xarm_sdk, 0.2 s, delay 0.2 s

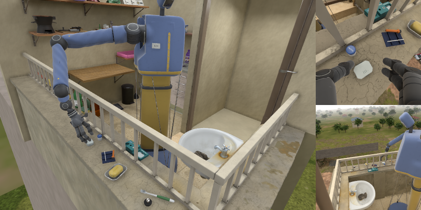R 576 -553 892, 15 50 -85, 99 -7 13, 77, tips 0 -51 177, 15 49 178, -15 49 178. Base. Camera 1723 -235 1693, -89 12 -43, 11 99 5
arm.set_servo_cartesian([576.5, -552.5, 891.6, 171.1, -30.2, 90.5])
arm.set_gripper_position(431)
arm.move_thumb(0.0, -50.6, 177.1)
arm.move_index(15.2, 49.1, 178.1)
arm.move_middle(-15.2, 49.1, 178.0)
base.move(0.0, 0.0, 0.0)

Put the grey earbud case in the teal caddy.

arm.set_servo_cartesian([570.2, -552.5, 885.5, 172.4, -32.6, 88.8])
arm.set_gripper_position(429)
arm.move_thumb(0.0, -50.3, 177.0)
arm.move_index(15.2, 49.1, 178.2)
arm.move_middle(-15.2, 49.0, 178.1)
